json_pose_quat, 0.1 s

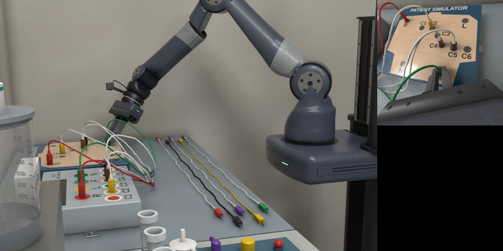R 621 -204 922, 55 26 -79, 42 -91 0, 11. Base. Camera 718 1206 1237, -23 -95 -20, -97 24 -2
{"arm": {"position": [0.621, -0.204, 0.922], "rotation": [0.069, -0.925, -0.203, -0.315], "gripper": 0.011}, "base": [0.000, 0.000, 0.000]}

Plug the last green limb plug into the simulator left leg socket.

{"arm": {"gripper": 0.026}}
